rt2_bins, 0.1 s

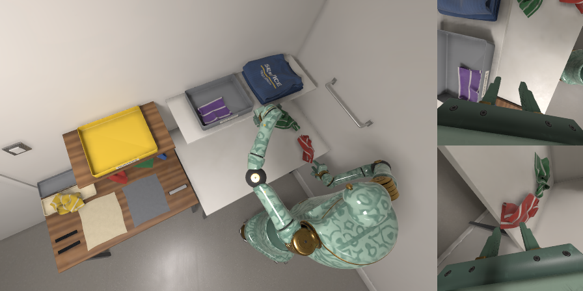R 310 -354 816, 72 -28 -64, 59 -24 77, 40. L 620 78 1288, 34 -10 -94, -94 0 -34, 39. Base. Camera 218 610 2344, 32 -24 -92, -46 -89 7

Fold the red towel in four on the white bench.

0 124 126 121 127 124 126 161 128 128 128 128 128 128 164 128 128 128
